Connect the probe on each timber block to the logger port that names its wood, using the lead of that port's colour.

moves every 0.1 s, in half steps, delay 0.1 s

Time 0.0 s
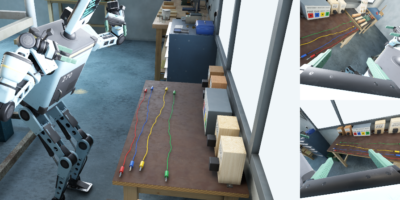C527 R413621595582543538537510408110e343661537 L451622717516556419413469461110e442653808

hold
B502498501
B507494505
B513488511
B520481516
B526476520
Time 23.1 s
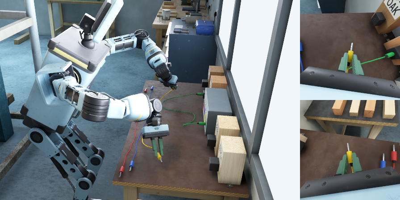C527 R515705519517577439406495467014e452638503 L545705698544575549580492441015e488637738

R552494492499466502500 L527494395495532495500e525498447
R548494493499464502500 L525496396495534495500e521498450
R544496494499464502500 L524496400495534495500
R536500494499464502500 L516500400495534497500
R532498497498464500500 L509498397493534497500
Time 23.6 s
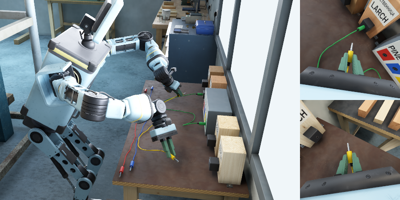C527 R529704517535577447422492437014e451638503 L553703670560575530557486419015e495636723

R528500498498464500500e483496490 L502500395493534497500e512502456
R524502498499464502500e483494490 L500500393493534497500e511500452
R522500499499464502500e483498490 L497502392493534497500e511506450
R522502497498464500500e483502490 L498502394491532498500e510512453
R524502498496464501500 L501502397491534498500e508510453
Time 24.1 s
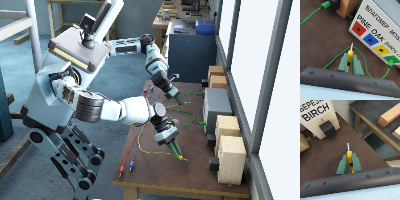C527 R536705516550577460449490415014e447637500 L553704640567574505528481406015e499637710

R526502498496464501500 L507502406494534499500
R532502497498464500500 L519504422494534499500
R538506495498466500500 L528506436492532500500
R544510496498472500500 L538512460494526501500
R547516497498478500500 L544516479496520501500
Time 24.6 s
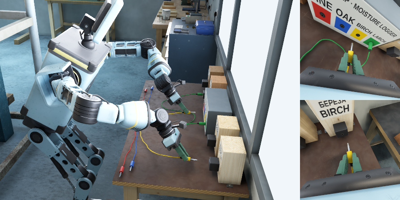C527 R545706515560577477479487403014e445638499 L558705618564574479498475403015e500641700

R539518499498484500500 L541518490496514501500e501514494
R529516500498490500500 L530516497496510501500e501512496
R516508498 L515510501e500508500
L504504501e500498498
Le500498498
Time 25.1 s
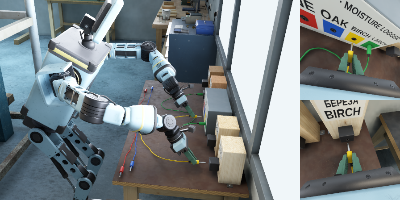C527 R553709515561577482490486402014e451640502 L566708616561574471489472405015e500645698

hold
hold
R500502500
R504502499 L504500499
R508500498 L507500496
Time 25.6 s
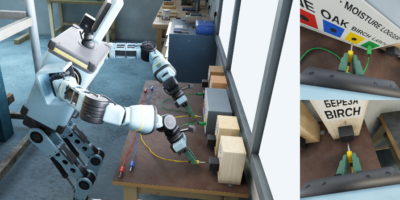C527 R553710515561577482490486402014e451640502 L566708616562574472489472405015e500645698

R510500498 L509500494
R510500498 L511500493
R510500500 L512500497
R510500500 L510500498
R510500500 L510500500
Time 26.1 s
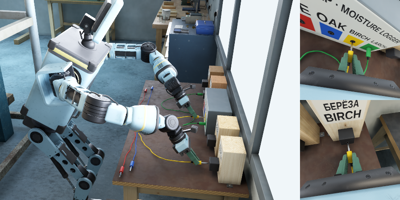C527 R556710515561577482490486402014e453640504 L569709615562574472489472405015e500645696

R510500498 L510500498
R510500498 L510500498
R512500499 L512500499
R512498499 L512500499
R510498498 L510500500
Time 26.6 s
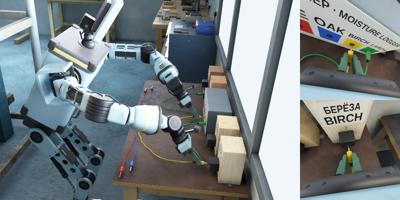C527 R559710514561577482490486402014e455641505 L572708614562573472489472405015e500646694

R510498498 L510502498
R514498499 L514502499
R516498498 L514502499
R518498498 L514502499
R516498498 L516500498
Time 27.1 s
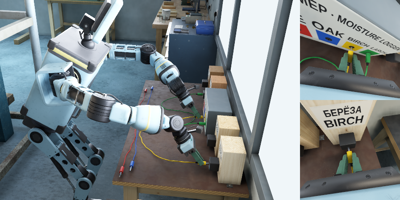C527 R561710514561578482490486402014e457641507 L574708614561574472489472405015e500647692

R518498498 L520502497500500498500
R520500497 L522502497
R524500497e511498510 L524502497
R528500498e511496512 L528502496
R530500497 L530502495
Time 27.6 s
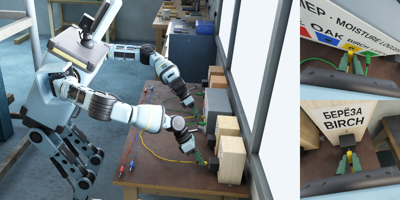C527 R562710514560578482490485402014e459641509 L575708614560575472489473404015e500648691

R528500498 L530502495
R526500498 L528502496
R526500498 L526502496
R526500498 L528502496
R530500497 L530502495
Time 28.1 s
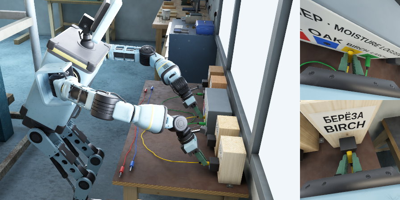C527 R564710514560578482490485402014e461641510 L577708614560575472489473404015e500649689

R532500497 L534502494
R534500496 L536502494
R510510498500500500500 L510508498500500500500
R510510498500500500500
hold
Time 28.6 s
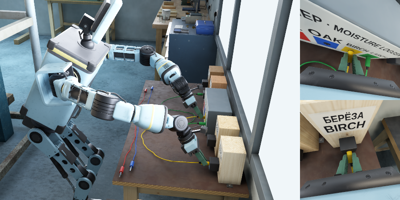C527 R564710514559579482490485402014e461641511 L577708614559575472489473404015e500649689

hold
hold
hold
R506508499 L504508499
R500506500 L500506500
R498506500 L498506500
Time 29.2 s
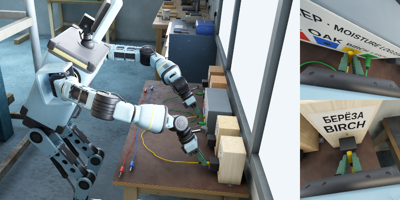C527 R564710514559579482490485402014e461641510 L577708614560575472489473404015e500648690

hold
hold
L500500500500500500500
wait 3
R498506500500500502516 L500500500500500500516
hold
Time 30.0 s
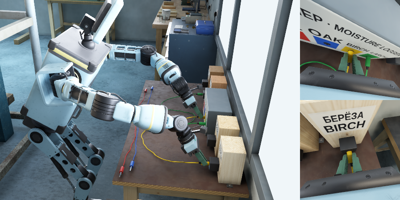C527 R564710514559578482489485402014e460641510 L577708614560575472489473404015e500648690

hold
hold
R496496499 L496496501
R490482500500502500500 L490486502500498502500
R479468505500506500500 L480472511502492501500
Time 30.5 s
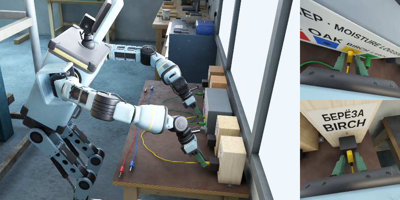C527 R564710514559579482490485402030e460641510 L576708614560575472489473404031e500648691

R459460510502514500500 L461462527504484501500
R443464511504524499500 L445466548504476501500
R435478513504532499500 L441482571506468499500
R433494513502536500500 L442498587508464500500e494468553
R435500511502536500500 L446502595509464502500
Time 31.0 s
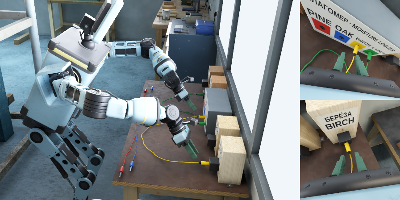C527 R552702516556579474473487405030e452636504 L565700624564576485506476403031e500639701

R439500510503536497500e486490493 L449500598509462502500e497488530
R439502510503538497500 L451502600507462503500e489486552
R440502508504538499500 L453500599507462503500e489490550
R438502508504538499500 L452502602507462504500e488492546
R439500510501538498500 L449502598507462504500e486490546
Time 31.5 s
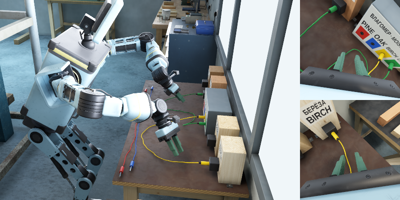C527 R534702519545579458441491420030e448634501 L551700650563577512540482410031e497634714

R439500512501536498500 L448502596507462504500e486494544
R439504512502536500500 L446504595507462504500e485496542
R439502510504538499500 L444504593505462505500
R437504511503538497500 L443504591506462507500
R435506513501538498500 L443506589506460507500
